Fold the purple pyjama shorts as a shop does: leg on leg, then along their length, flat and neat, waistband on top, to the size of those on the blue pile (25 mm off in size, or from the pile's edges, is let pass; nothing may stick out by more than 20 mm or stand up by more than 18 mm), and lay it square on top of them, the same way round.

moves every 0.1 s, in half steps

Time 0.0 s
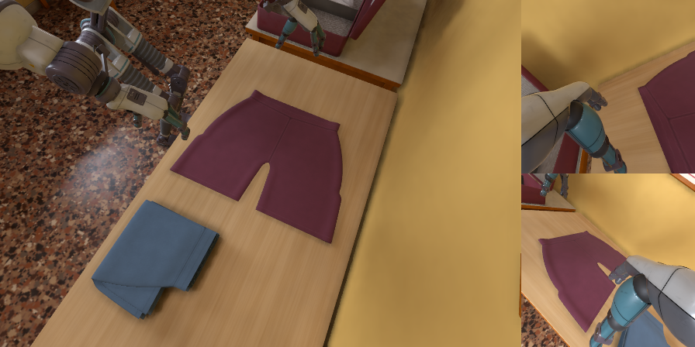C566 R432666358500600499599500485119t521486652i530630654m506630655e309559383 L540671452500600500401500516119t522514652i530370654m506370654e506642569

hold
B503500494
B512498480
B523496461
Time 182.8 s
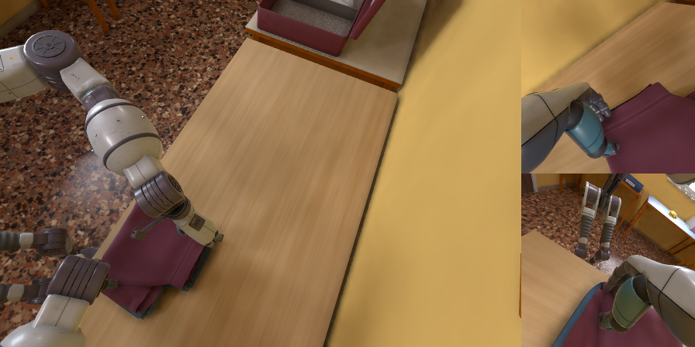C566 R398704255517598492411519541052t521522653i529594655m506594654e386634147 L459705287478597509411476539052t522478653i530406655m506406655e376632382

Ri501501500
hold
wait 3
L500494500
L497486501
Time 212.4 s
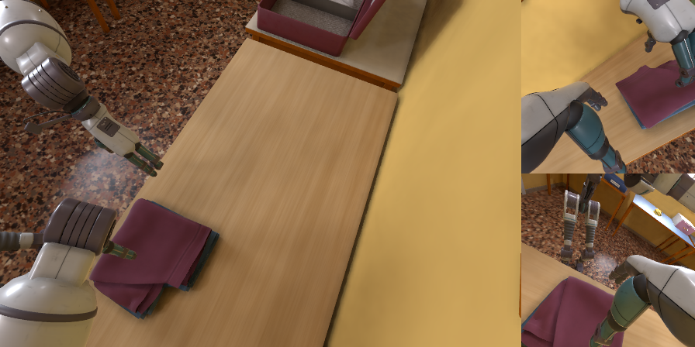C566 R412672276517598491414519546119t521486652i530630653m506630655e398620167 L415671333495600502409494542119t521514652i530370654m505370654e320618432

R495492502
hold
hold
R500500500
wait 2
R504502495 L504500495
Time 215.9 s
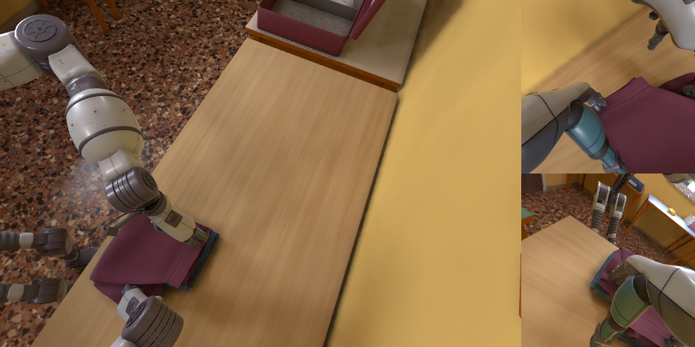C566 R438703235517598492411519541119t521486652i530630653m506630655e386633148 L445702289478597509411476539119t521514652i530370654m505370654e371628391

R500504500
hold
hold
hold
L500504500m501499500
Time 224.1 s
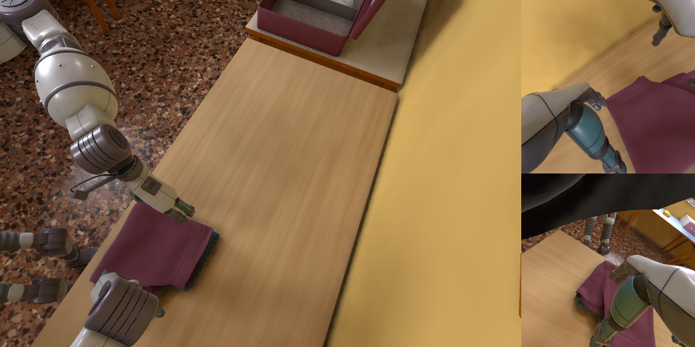C566 R430683244518598491412520543119t521486652i530630653m506630655e387625149 L436682304485599507409483539119t521514652i530370653m506370654e359619406

R470474555502502501500e515492521 L457476545497502497500
R472474551502502501500e516490524 L461476542499504497500
R472478547e516490524 L462478538498504495500
R472480545500502500500 L460480537498506495500
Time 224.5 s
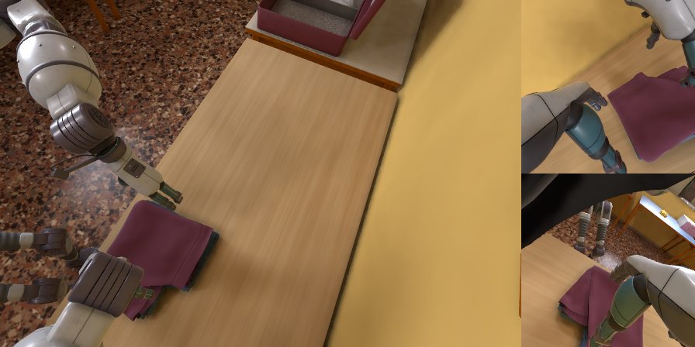C566 R424678255517598491412519544119t521486652i530630653m506630655e391623154 L428677312489599505410488541119t521514652i530370653m506370654e348618415

R472480545500504500500 L459480539497506497500
R470478546 L458480539497506497500
R468482545 L458482537497506497500e442496539
R470482544501502503500 L461484536498506495500e445492533
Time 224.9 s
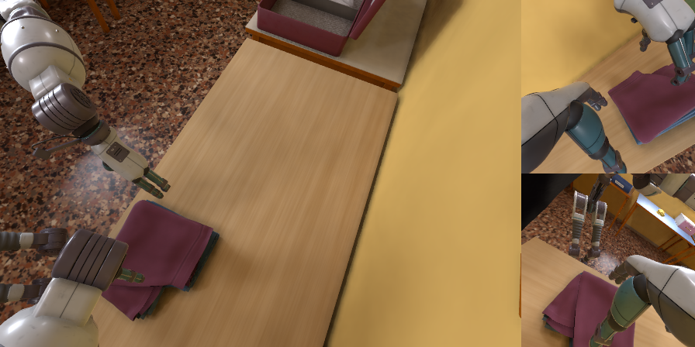C566 R418674264518598491413520545119t521486652i530630653m506630655e393621158 L420673320492600504412491546119t521514652i530370653m506370654e337618424

R472484540 L464486533497506497500
R477490534 L469492526497504497500
R480492526 L475494522498504499500
R485494520500502500500 L480494516
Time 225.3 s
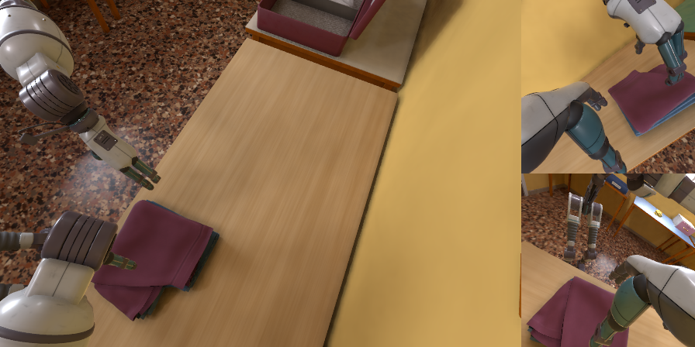C566 R413671270517598491413519546119t521486652i530630653m506630655e396621163 L414671325495600503413494549119t521514652i530370653m506370654e327617429

R490496513e502488505 L486496512500502500500
Re501492503 L493498506
hold
L500502500500500500500
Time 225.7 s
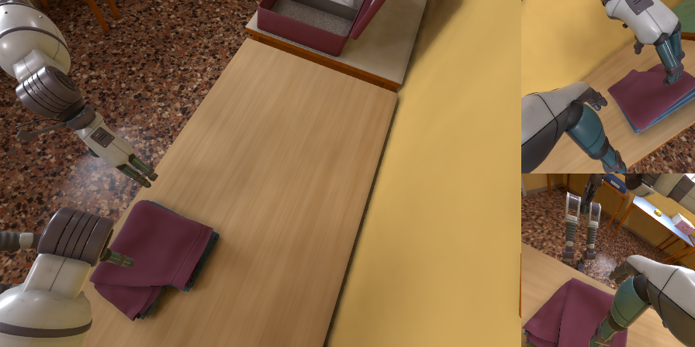C566 R412671272517598490414519547119t521486652i530630653m506630655e396619164 L413671326495600503413494549119t521514652i530370653m506370654e324617430

hold
hold
hold
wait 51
R505502493 L497502497
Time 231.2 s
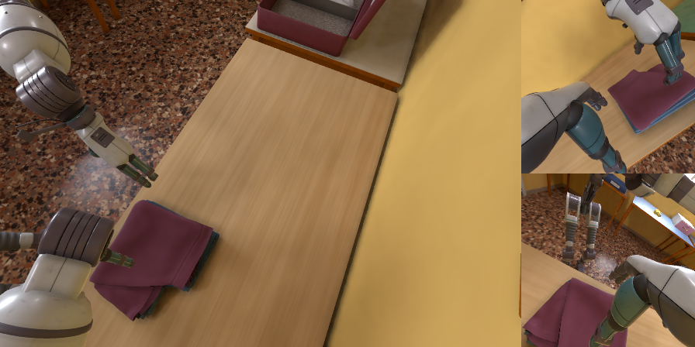C566 R412671272517598491414519547119t521486652i530630653m506630655e396619164 L413671326495600503413495549119t521514652i530370653m506370654e324617430

R510504487 L493504491
R515506476500498500500 L487508486501498503500
R520508469 L484512482502498505500
R525512461 L481516479502496505500
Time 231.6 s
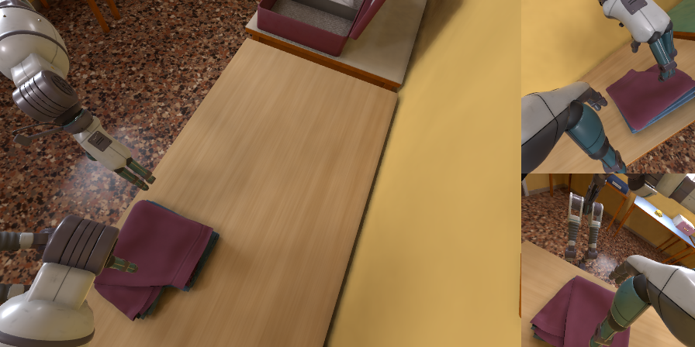C566 R415672267517598491413519546119t521486652i530630653m506630655e395620161 L411672324494600503413493548119t521514652i530370653m506370654e326618430

R529516458500498500500 L478518475502496505500
R530518454e484504471 L476520475504496506500
R530520454500498500500 L476522475504496506500
R530520456501498498500 L476524475504496506500
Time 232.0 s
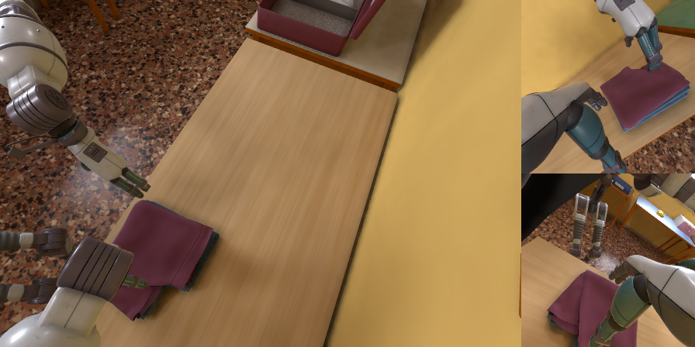C566 R421675258517598491413519545119t521486652i530630653m506630655e392622156 L406676319490599505412489546119t521514652i530370653m506370654e329618428

R530524456500496500500 L476526475504498506500
R530524456 L479526478504498506500e519498491
R529526458498498499500 L479526478501496507500
R529526458 L479526478501496507500
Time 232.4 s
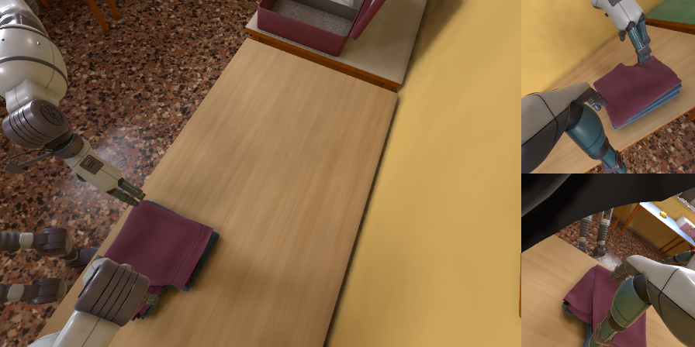C566 R427680250517598492412519543119t521486652i530630653m506630655e389625152 L401681314486599507411484543119t521514652i530370653m506370654e334619426

R526528459498498499500 L479528478504496506500
R527528457500498500500e488506482 L481528479504496506500
R530528456500498500500e488504482 L481528479502496505500
R533530453e489506485 L479530478502498505500
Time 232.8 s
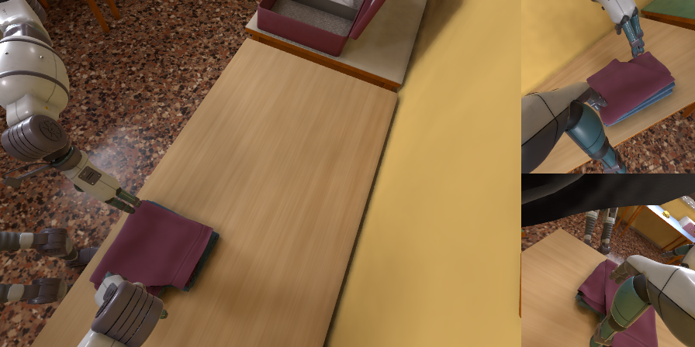C566 R433686241517598492411519542119t521486652i530630653m506630655e387626148 L397687310481598509411479540119t521514652i530370653m506370654e338621423

R530532456498498499500 L479530478502498505500
R525536461 L485532483
R521540470501498498500 L491536490501498503500
R513542484501498498500 L495536496e506510496
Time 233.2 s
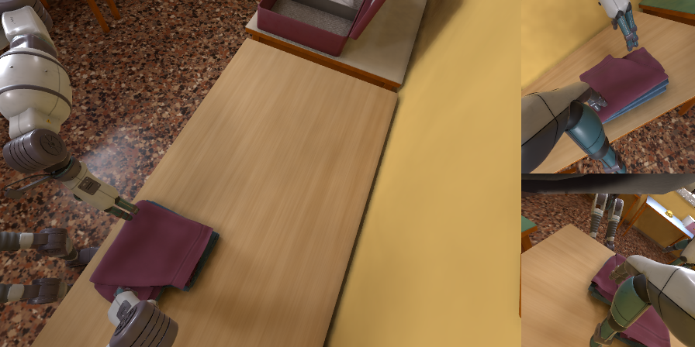C566 R438693233517598492411519541119t521486652i530630653m506630655e385629146 L394694307479597509411477539119t521514652i530370653m506370654e342624421

R505542493 L498534499
R500538500 L500530500
R499536502 L499528502
R499530502 L499520502
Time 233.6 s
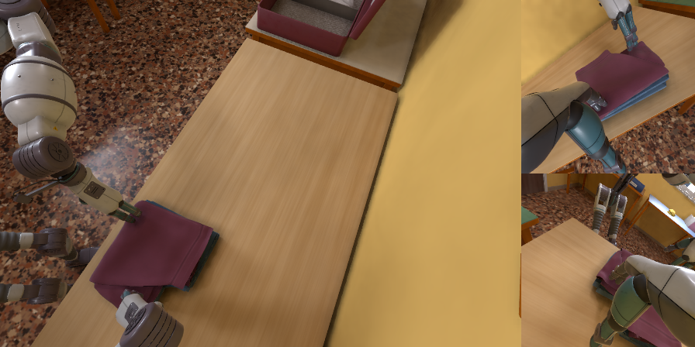C566 R439701232517598492411519541119t521486652i530630653m506630655e385633147 L393700306478597510411476539119t521514652i530370653m506370654e342627420

R500520500 L500512500
R500510500500500500500 L500496500
L500482500501500503500m500499500
R500506500 L502468505
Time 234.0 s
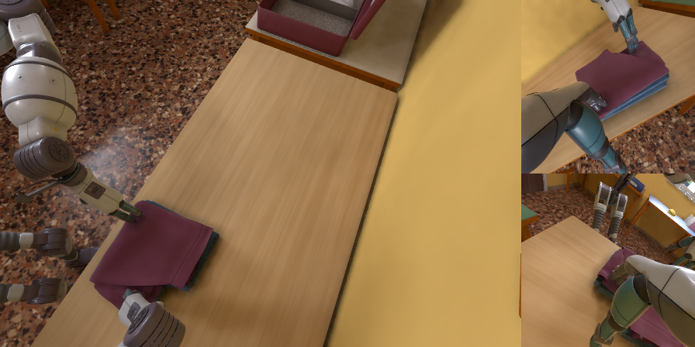C566 R439704232517598493411518541119t521486652i530630653m506630654e385634147 L393700307478597510411476539119t521514652i530370653m506370654e342627420

R502506501 L505464509
R503506503 L507466518
R504506506 L511474524
R504504506e506494507 L514490530e481488514
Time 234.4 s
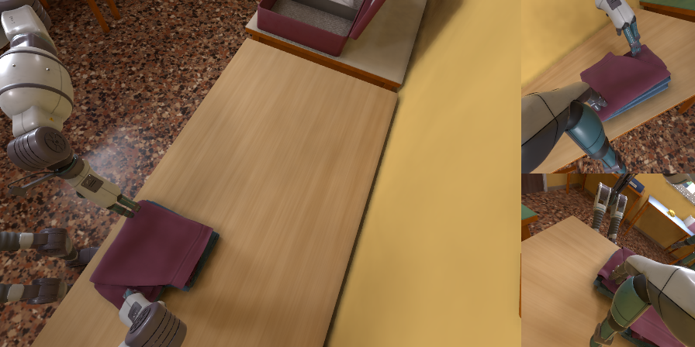C566 R439704233517598493410518541119t521486652i530630653m507630654e386634147 L394693310478597510411476539119t521514652i530370653m506369654e340624422

R505504509e506494507 L514502530
R505504509e506496507 L510514524
R505504509 L506520516
R506504507m499500501 L503528508
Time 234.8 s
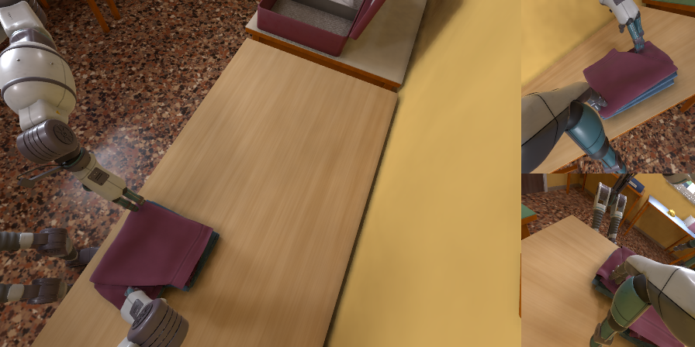C566 R440704234516598493410518540119t521486652i530630653m507630654e387634149 L396695314477597510411475539119t521514652i530370653m506369654e336624424

R506504507 L504528502
Rm498499501 L501528498
L500524500
L500518500
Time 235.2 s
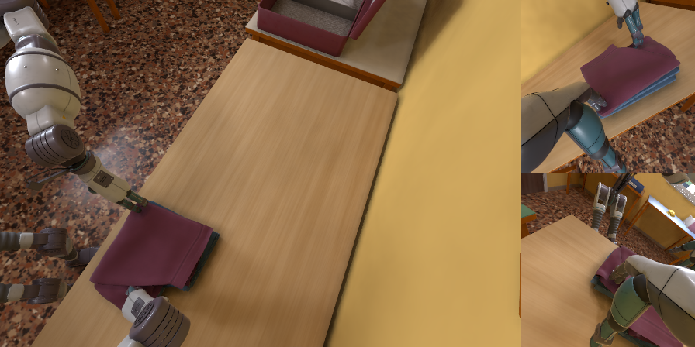C566 R440704235516598493410518540119t521486652i530630653m507631655e387634149 L396700314477597510411475539119t521514652i530370653m506369654e336626424

L502514501
Rm498499500 Lm500501500
L499506502500500500500
L499504502
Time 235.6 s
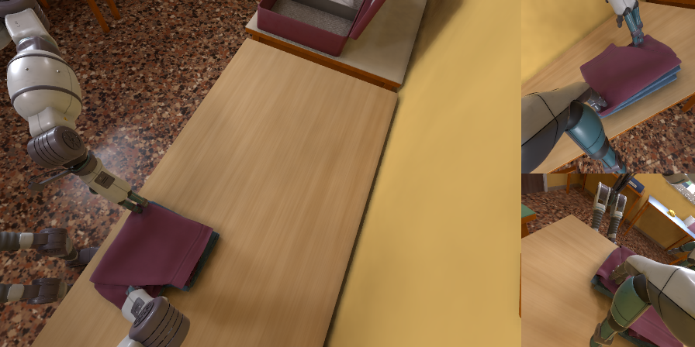C566 R440704235517598493410518540119t521486652i530630653m506630654e387634149 L397702314478597510411476539119t521514652i530370653m506370654e336627424

hold
Rm498499501
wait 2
Li500501500
hold
R503506503m498499500
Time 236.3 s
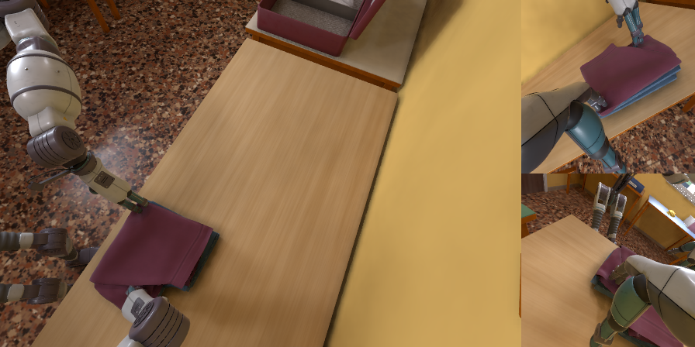C566 R440704235516598493410518540119t521486652i530630653m506630655e387634149 L397702315479597509411477539119t521514652i530370653m506370654e336628424

Lm500499500
R504506506
R506504507
R508504508
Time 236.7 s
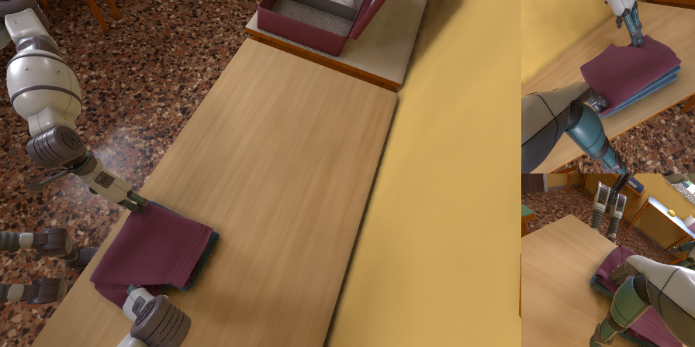C566 R441704236516598493410518540119t521486652i530630653m505630654e388634150 L396702315479597509411477539119t521514652i530370653m506370654e336628424

Li501501500m500500501
R503500503 L500500500i501502500
R502492501 L500494500i500503501
R502486501 L500488500i500505501m500499500
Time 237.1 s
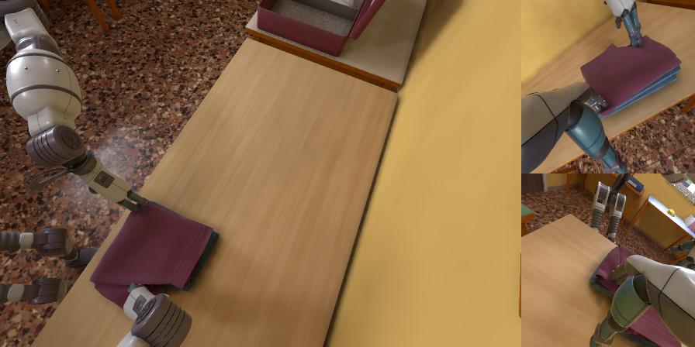C566 R441703236517598493410518540119t521486652i530630653m504630655e388634151 L397701315478597510411476539119t521514652i530372653m506370655e336627424

R500484500 L500486500i500506502
R498480499m501500500 L500482500i500506502
R499474497m502501500 L500476500i500506502e499484502
R499466497 L500468500i499506501m500500499e500478500
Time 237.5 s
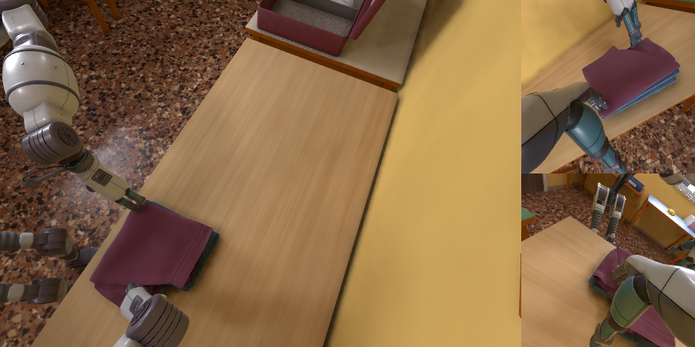C566 R441698236518598492411519541119t521486652i530630653m505630655e388632150 L397697315478597510411476539119t521514652i530379656m506369655e336625424

R498462499 L502462501499502497500i500496499e494478504
R496460505 L507462503498502495500i500491498
R492460508500502500500 L515464506497504492500i500490498
R489466511 L518472508497504492500
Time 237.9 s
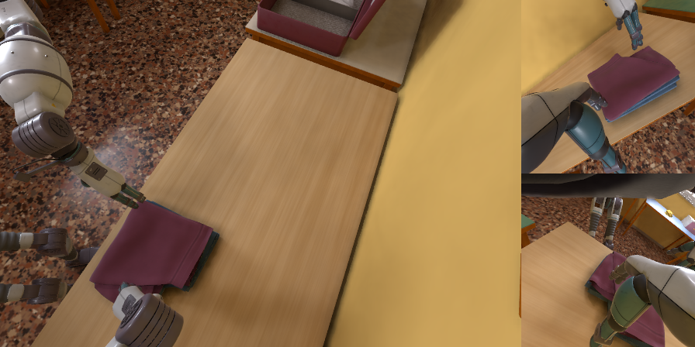C566 R440690237518598492411519541119t521486652i530630653m506630655e388629149 L399689315482598509411480541119t521514652i530371654m506369654e334622425

R488474512e502484501 L519478510496502494500
R489480511499502502500 L518482510496502494500
R492484509 L517486507
R493490506 L510492502
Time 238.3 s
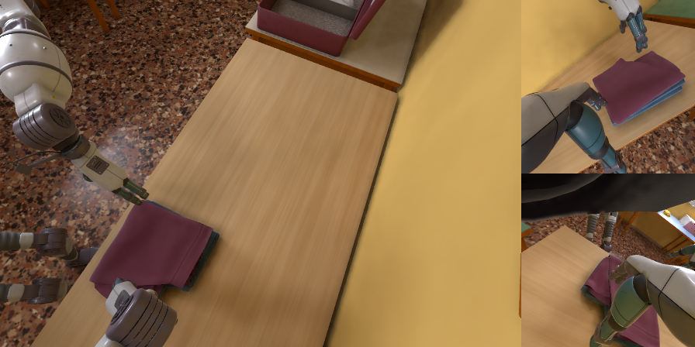C566 R438686239517598492411519542119t521486652i530630653m506630655e388626150 L402686317486599507411484542119t521514652i530370654m506369654e332621427

L504498500
hold
hold
hold
R496496505 L501498503
